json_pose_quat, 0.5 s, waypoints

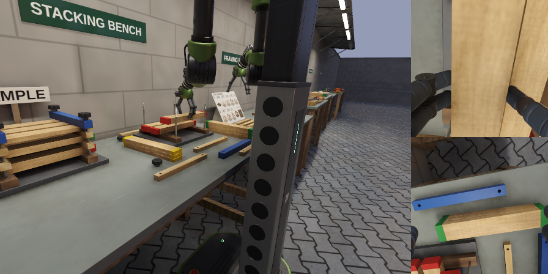R 297 -477 262, 0 0 -100, -100 9 0, 126, tips 0 -75 146, 12 74 147, -12 74 147. L 424 -115 141, -1 0 -100, 100 -3 -1, 49, tips 0 33 145, 12 -33 147, -12 -33 146. Base. Camera -322 788 354, 54 -80 -28, -82 -57 4
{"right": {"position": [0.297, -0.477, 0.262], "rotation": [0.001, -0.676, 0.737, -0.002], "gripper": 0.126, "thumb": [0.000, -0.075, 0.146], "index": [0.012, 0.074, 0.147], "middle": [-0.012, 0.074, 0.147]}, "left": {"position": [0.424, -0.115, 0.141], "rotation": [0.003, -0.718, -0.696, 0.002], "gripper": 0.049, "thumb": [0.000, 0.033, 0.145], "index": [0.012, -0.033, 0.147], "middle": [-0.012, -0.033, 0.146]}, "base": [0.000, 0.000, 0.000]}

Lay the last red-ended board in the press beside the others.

{"left": {"position": [0.424, -0.114, 0.095], "rotation": [0.000, -0.717, -0.697, 0.004], "gripper": 0.034, "thumb": [0.000, 0.011, 0.139], "index": [0.012, -0.015, 0.143], "middle": [-0.012, -0.015, 0.142]}}
